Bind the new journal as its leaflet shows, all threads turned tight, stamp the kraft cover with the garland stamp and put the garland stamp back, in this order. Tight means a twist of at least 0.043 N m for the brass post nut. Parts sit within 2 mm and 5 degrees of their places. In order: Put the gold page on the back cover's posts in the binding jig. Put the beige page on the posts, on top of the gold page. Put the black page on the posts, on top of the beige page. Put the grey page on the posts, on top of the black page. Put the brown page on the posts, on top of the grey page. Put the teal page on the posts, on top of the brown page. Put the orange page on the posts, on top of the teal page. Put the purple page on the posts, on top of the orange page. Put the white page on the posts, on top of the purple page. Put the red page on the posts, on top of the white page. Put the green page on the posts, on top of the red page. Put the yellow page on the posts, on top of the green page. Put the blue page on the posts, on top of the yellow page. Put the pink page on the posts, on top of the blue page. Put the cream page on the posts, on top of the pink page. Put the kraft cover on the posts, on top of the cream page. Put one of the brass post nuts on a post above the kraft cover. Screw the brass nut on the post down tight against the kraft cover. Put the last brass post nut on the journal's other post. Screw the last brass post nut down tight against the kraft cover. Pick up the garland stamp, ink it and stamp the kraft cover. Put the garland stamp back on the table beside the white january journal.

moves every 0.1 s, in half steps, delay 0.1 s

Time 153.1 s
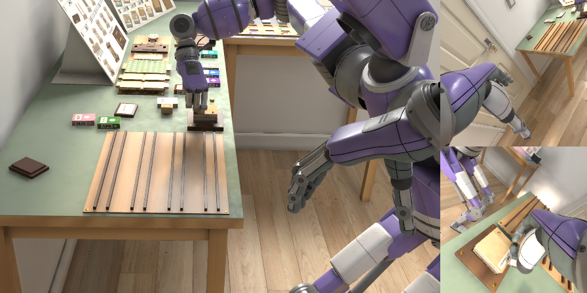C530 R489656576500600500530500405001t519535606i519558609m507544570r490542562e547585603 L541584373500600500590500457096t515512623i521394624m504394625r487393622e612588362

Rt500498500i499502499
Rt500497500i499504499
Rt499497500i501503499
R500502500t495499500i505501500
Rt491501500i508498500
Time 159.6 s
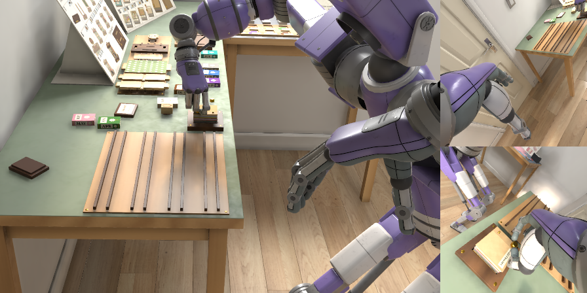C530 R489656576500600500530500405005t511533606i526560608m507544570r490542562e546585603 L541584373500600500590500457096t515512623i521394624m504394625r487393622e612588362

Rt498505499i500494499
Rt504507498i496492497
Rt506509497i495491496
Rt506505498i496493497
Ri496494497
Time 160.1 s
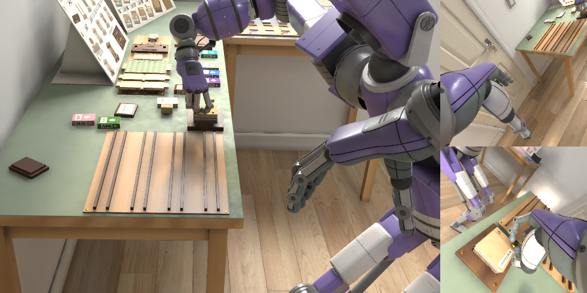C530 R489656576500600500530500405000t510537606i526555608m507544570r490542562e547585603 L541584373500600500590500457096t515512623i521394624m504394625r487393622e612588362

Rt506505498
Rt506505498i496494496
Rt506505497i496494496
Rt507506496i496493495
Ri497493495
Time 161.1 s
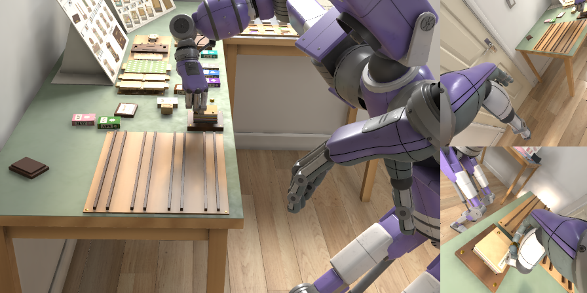C530 R489656576500600500530500405003t519534606i518559608m507544570r490542562e546585603 L541584373500600500590500457096t515512623i521394624m504394625r487393622e612588362

Rt497498500i502502499
Rt492499500i506500500
Rt489501500i509497500
Rt491502500i508496500
Rt496503500i503495499
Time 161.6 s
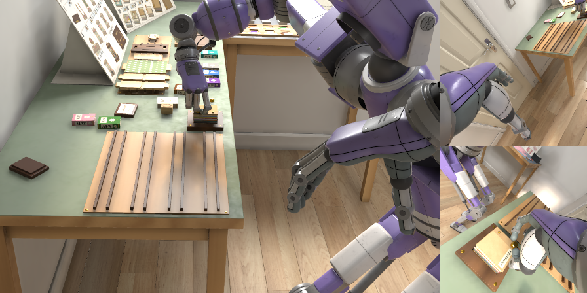C530 R489656576500600500530500405004t509533606i527559608m507544570r490542562e546585603 L541584373500600500590500457096t515512623i521394624m504394625r487393622e612588362

Rt502506499i498493498
Rt506509498i495491497
Rt507507499
Ri496494497
Rt506505498
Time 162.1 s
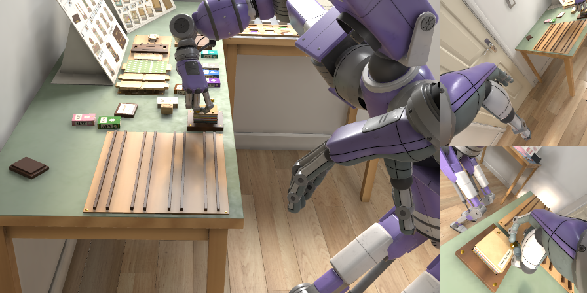C530 R489656576500600500530500405000t511537607i526555608m507544570r490542562e547585603 L541584373500600500590500457096t515512623i521394624m504394625r487393622e612588362

Rt506505497i495494496
Rt506505497
Rt506506496
Rt506507496i497493496
hold
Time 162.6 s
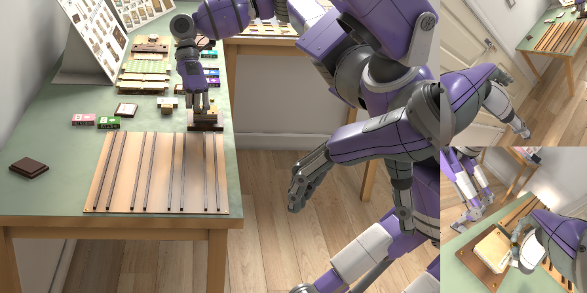C530 R489656576500600500530500405001t516535607i521557609m507544570r490542562e547585603 L541584373500600500590500457096t515512623i521394624m504394625r487393622e612588362

Rt505507497
Rt501499500i499499499
Rt501498499i499502499
Rt500497499i499504499
Rt499498499i501503499
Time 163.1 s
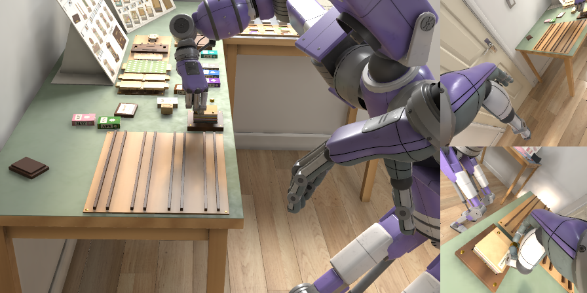C530 R489656576500600500530500405004t519533606i518560608m507544570r490542562e546585603 L541584373500600500590500457096t515512623i521394624m504394625r487393622e612588362

Rt495499500i505501499
Rt491501501i508498500
Rt490502501i509496501
Rt493503500i505496500
Rt499505499i500494499
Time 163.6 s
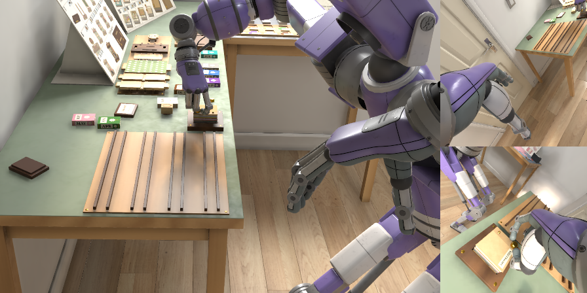C530 R489656576500600500530500405003t508534606i528558608m507544570r490542562e546585603 L541584373500600500590500457096t515512623i521394624m504394625r487393622e612588362

Rt504508498i495492497
Rt506509498i494491497
Rt506505499i496494497
Rt506505498
Rt506505497
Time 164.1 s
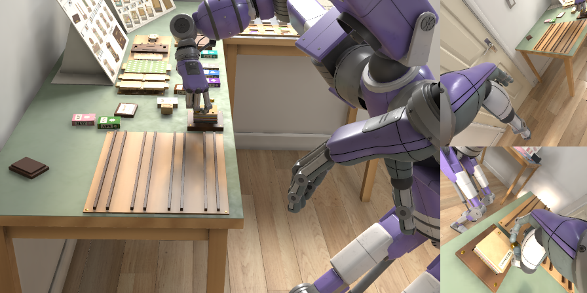C530 R489656576500600500530500405000t511537607i525556609m507544570r490542562e547585603 L541584373500600500590500457096t515512623i521394624m504394625r487393622e612588362

Rt506505497i496494496
Rt506506496
Rt506506496i496493495
Rt505507496i498492495
Rt504507496
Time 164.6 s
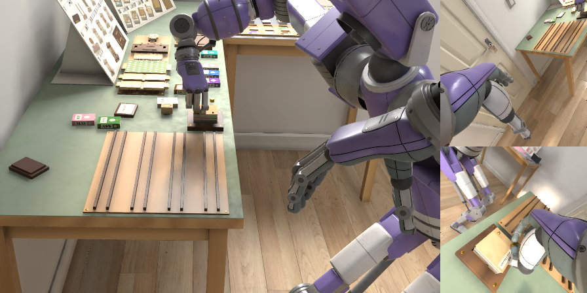C530 R489656576500600500530500405001t517535606i519558609m507544570r490542562e547585603 L541584373500600500590500457096t515512623i521394624m504394625r487393622e612588362

Rt503507497
Rt501498500i500500499
Rt500497500i499504499
hold
Rt497498500i503502499
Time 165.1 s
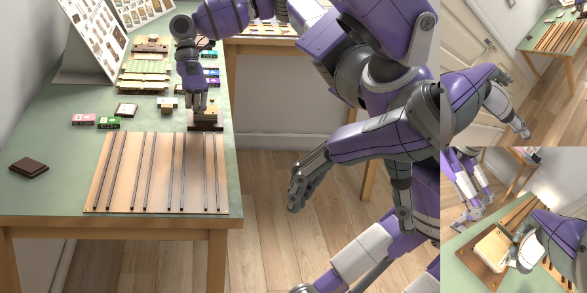C530 R489656576500600500530500405005t519533606i518561608m507544570r490542562e546585603 L541584373500600500590500457096t515512623i521394624m504394625r487393622e612588362

Rt492500500i507499500
Rt489501500i509497500
Rt492502500i507496500
Rt497504500i502495499
Rt503507499i497493498
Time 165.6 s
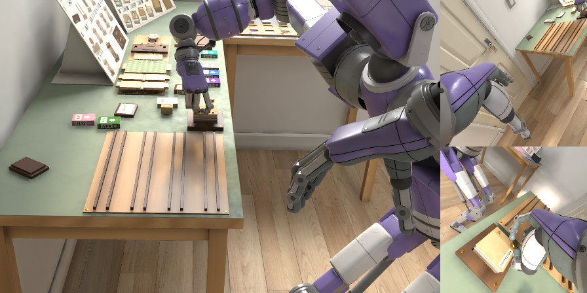C530 R489656576500600500530500405002t508534606i528557608m507544570r490542562e546585603 L541584373500600500590500457096t515512623i521394624m504394625r487393622e612588362

Rt506509498i495491497
Rt506506498
Rt506505498i496494497
Rt506505497
Rt507505497i496494496
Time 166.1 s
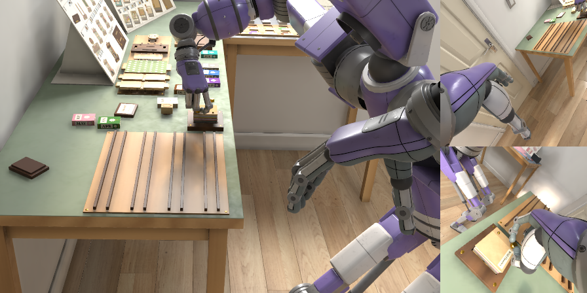C530 R489656576500600500530500405000t511536607i525556609m507544570r490542562e547585603 L541584373500600500590500457096t515512623i521394624m504394625r487393622e612588362

Ri496494496
Rt506506497
Rt506506496i497493495
Rt505507496
Ri499492496
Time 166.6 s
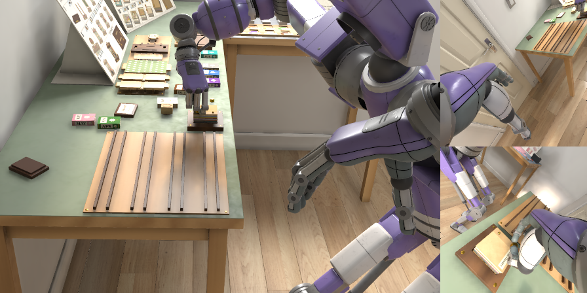C530 R489656576500600500530500405001t518535606i519558609m507544570r490542562e547585603 L541584373500600500590500457096t515512623i521394624m504394625r487393622e612588362

Rt501499500i499499499
Rt500498500i499502499
Rt500497500i500504499
Rt498498500i502503500
Rt494499500i506501500
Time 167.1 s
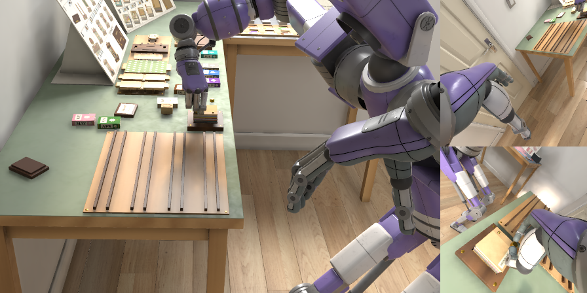C530 R489656576500600500530500405006t519532606i519562608m507544570r490542562e546585603 L541584373500600500590500457096t515512623i521394624m504394625r487393622e612588362

Rt490501500i508498500
Rt490502500i508496500
Rt494503500i504495500
Rt501506499i499493498
Rt505508498i495491497
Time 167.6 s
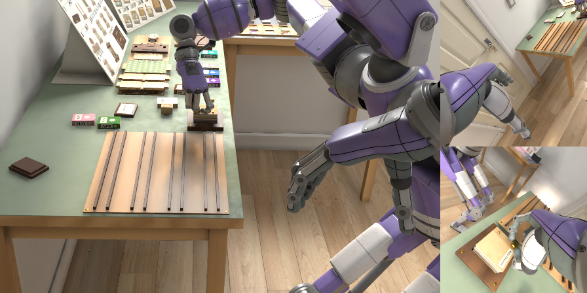C530 R489656576500600500530500405000t508535606i527556608m507544570r490542562e546585603 L541584373500600500590500457096t515512623i521394624m504394625r487393622e612588362

Rt506508497i495492496
Rt506505498i496494497
hold
Rt506505497i496494496
Rt506505497i496494496
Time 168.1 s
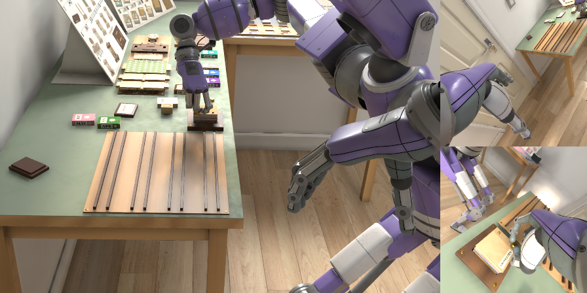C530 R489656576500600500530500405000t512536606i525556609m507544570r490542562e547585603 L541584373500600500590500457096t515512623i521394624m504394625r487393622e612588362

Rt506505497i496494496
Rt506506497i496493496
Rt505507497
Rt504507497
hold
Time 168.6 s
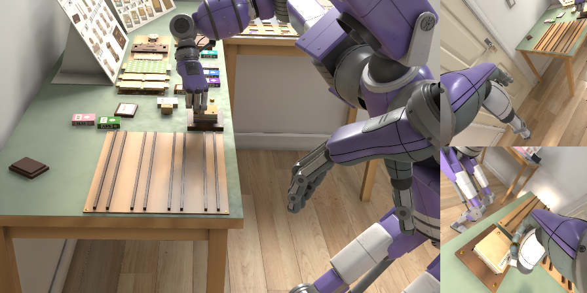C530 R489656576500600500530500405001t518535606i518558609m507544570r490542562e547585603 L541584373500600500590500457096t515512623i521394624m504394625r487393622e612588362

Rt501498500i500501499
Rt500497500i499504499
Rt499497500i500504499
Rt495498500i503502499
Rt491500500i508499500
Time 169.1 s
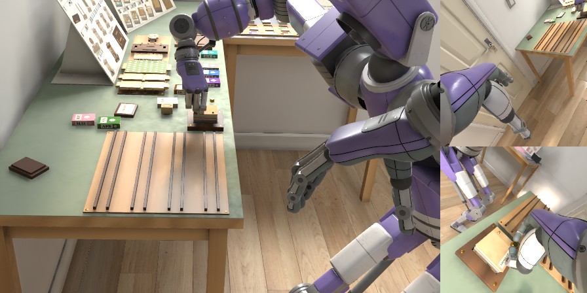C530 R489656576500600500530500405006t518532606i519562608m507544570r490542562e546585603 L541584373500600500590500457096t515512623i521394624m504394625r487393622e612588362

Rt490502500i510497500
Ri507496500
Rt498504500i501494499
Rt504507499i496492498
Rt506509498i494491497
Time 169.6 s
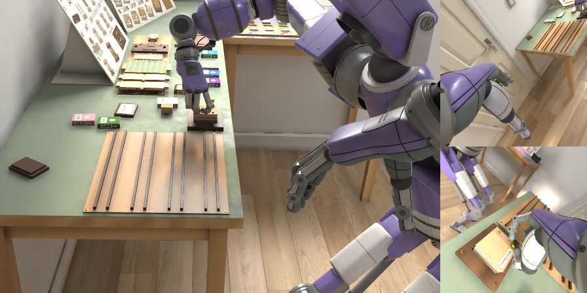C530 R489656576500600500530500405000t509536606i527555607m507544570r490542562e546585603 L541584373500600500590500457096t515512623i521394624m504394625r487393622e612588362

Rt506506498
hold
Rt506505497i497494496
Rt506506497i496494496
Rt506506496
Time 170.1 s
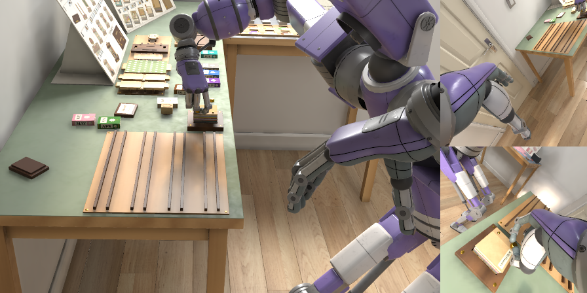C530 R489656576500600500530500405000t513536607i524556609m507544570r490542562e547585603 L541584373500600500590500457096t515512623i521394624m504394625r487393622e612588362

Rt506506496
Rt505506496i497492495
Rt505507496
hold
Rt500499500i500500499
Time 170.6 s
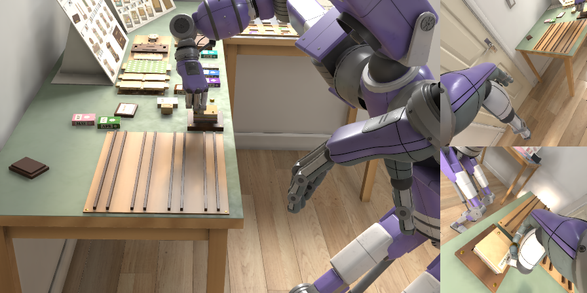C530 R489656576500600500530500405001t519535606i518558609m507544570r490542562e547585603 L541584373500600500590500457096t515512623i521394624m504394625r487393622e612588362

Rt500498500i500503499
Rt500497500i500504499
Rt497498500i502502500
Rt493499500i506500500
Rt490501500i509497500
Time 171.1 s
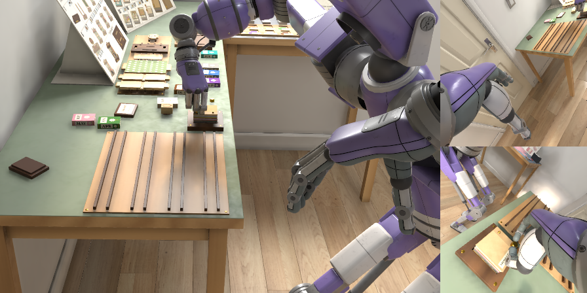C530 R489656576500600500530500405006t516532606i521562608m507544570r490542562e546585603 L541584373500600500590500457096t515512623i521394624m504394625r487393622e612588362

Rt491502500i508496500
Rt495503500i503495499
Rt502506499i498493498
Rt506509498i495491497
Rt507507498
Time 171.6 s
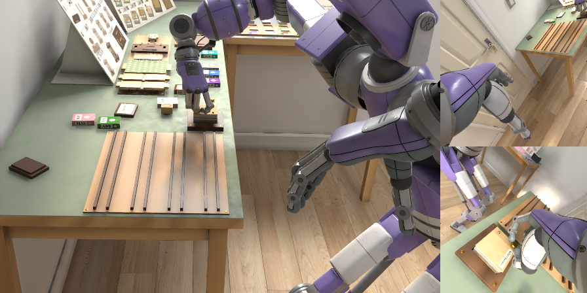C530 R489656576500600500530500405000t510537606i526554607m507544570r490542562e547585603 L541584373500600500590500457096t515512623i521394624m504394625r487393622e612588362

Ri496494497
hold
Rt506505497i496494496
Ri496494496
Rt507506497i496494496
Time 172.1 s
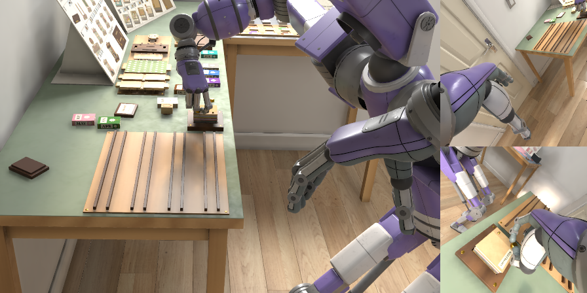C530 R489656576500600500530500405000t513536607i524556609m507544570r490542562e547585603 L541584373500600500590500457096t515512623i521394624m504394625r487393622e612588362

Rt506506496i496493495
Rt505507496
Rt504507496i498492495
Rt501499500i499499499
Rt501498500i500502499
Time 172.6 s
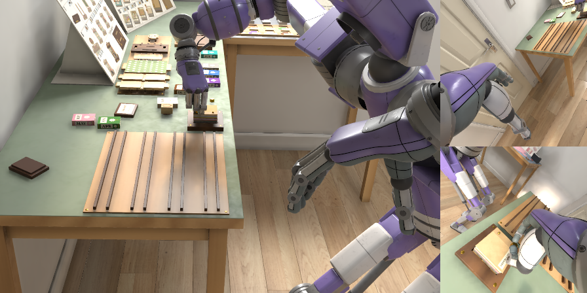C530 R489656576500600500530500405001t519535606i518558609m507544570r490542562e547585603 L541584373500600500590500457096t515512623i521394624m504394625r487393622e612588362

Rt500497500i499504499
Rt499498500i501503500
Rt494499500i504501500
Rt490500500i508498500
Rt490502500i509496500
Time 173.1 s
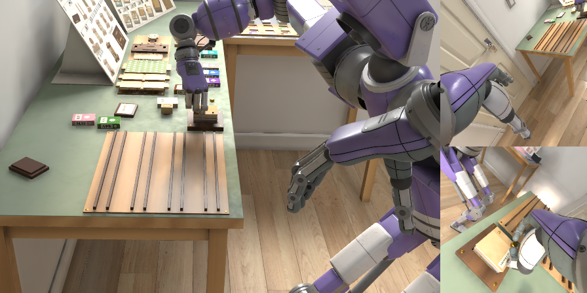C530 R489656576500600500530500405006t513532606i523561608m507544570r490542562e546585603 L541584373500600500590500457096t515512623i521394624m504394625r487393622e612588362

Rt494503500i505496500
Rt500505499i500494498
Rt505508498i496492497
Rt506509497i495491496
Rt506505499i496494498
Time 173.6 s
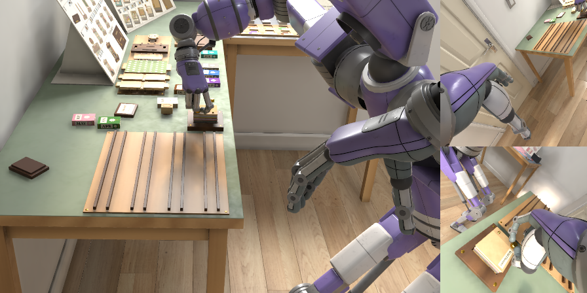C530 R489656576500600500530500405000t510537606i526555608m507544570r490542562e546585603 L541584373500600500590500457096t515512623i521394624m504394625r487393622e612588362

R500502500t506505498i496494497
Ri496494496
Rt506505497i496494496
Rt506506497
Rt506506496i496493495
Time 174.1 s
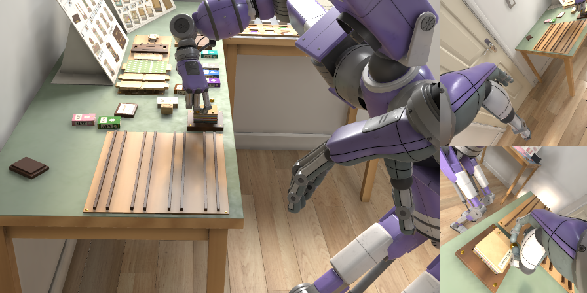C530 R489656576500600500530500405000t514536607i523557609m507544570r490542562e547585603 L541584373500600500590500457096t515512623i521394624m504394625r487393622e612588362

Rt506506496
Ri498492496
Ri501492496
Rt500499500i500501499
Rt500498500i500504499
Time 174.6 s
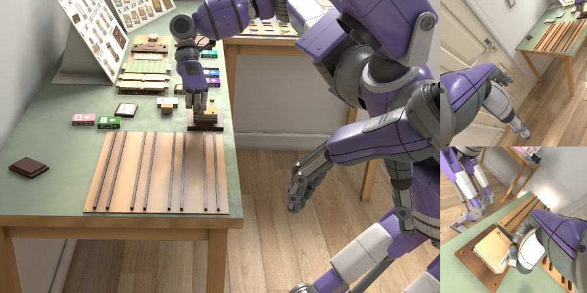C530 R489656576500600500530500405002t519534606i518558609m507544570r490542562e547585603 L541584373500600500590500457096t515512623i521394624m504394625r487393622e612588362

Rt500497500
Rt497498500i503502500
Rt492500500i507499500
Rt489501500i509497500
Rt491502500i506496499
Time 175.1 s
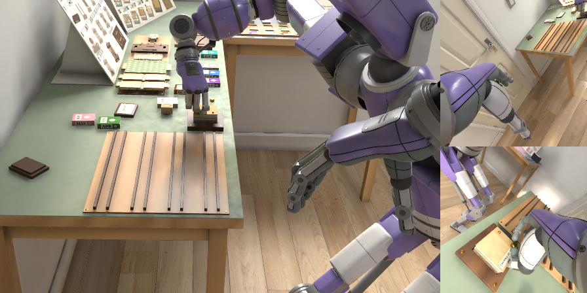C530 R489656576500600500530500405005t511533606i525560608m507544570r490542562e546585603 L541584373500600500590500457096t515512623i521394624m504394625r487393622e612588362

Rt497504500i502495499
Rt503507499i497493498
Rt506509498i495491497
Rt507506499
Rt506505498
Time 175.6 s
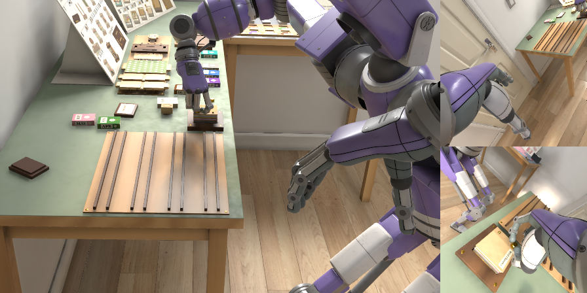C530 R489656576500600500530500405000t510537607i526555608m507544570r490542562e547585603 L541584373500600500590500457096t515512623i521394624m504394625r487393622e612588362

hold
Rt506505497i496494496
Rt506505497i495494496
Rt506506497
Rt506506497i497493496
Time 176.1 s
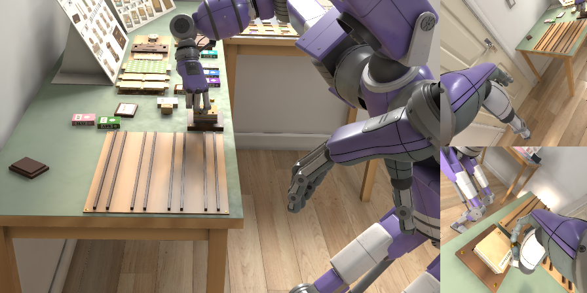C530 R489656576500600500530500405001t515535607i521558609m507544570r490542562e547585603 L541584373500600500590500457096t515512623i521394624m504394625r487393622e612588362

Rt505507496
Ri499492496
Rt500499500i498500499
Rt500498500i499503499
Rt500497499i499504499
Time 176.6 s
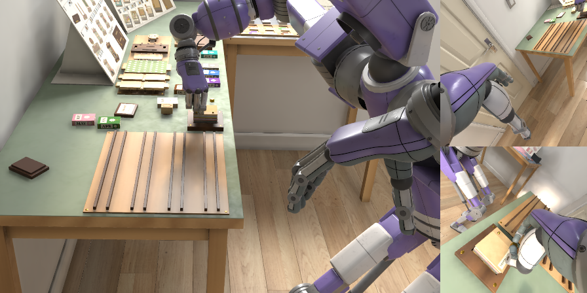C530 R489656576500600500530500405003t519534606i518559608m507544570r490542562e547585603 L541584373500600500590500457096t515512623i521394624m504394625r487393622e612588362

Rt498498500i501503500
Rt494499500i505501500
Rt490501500i509498500
Rt490502500i509496500
Rt495503500i505495499
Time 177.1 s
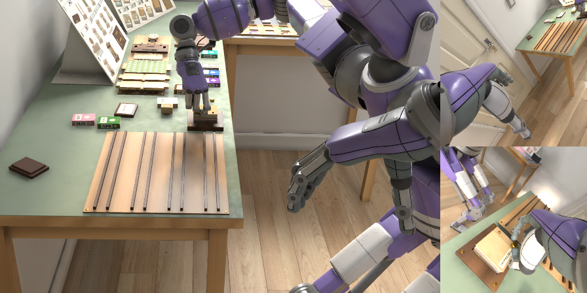C530 R489656576500600500530500405004t509533606i527560608m507544570r490542562e546585603 L541584373500600500590500457096t515512623i521394624m504394625r487393622e612588362

Rt501505499i499493498
Rt505508498i495491497
Rt506508498i495492497
Rt506505499
Rt506505498i496494497
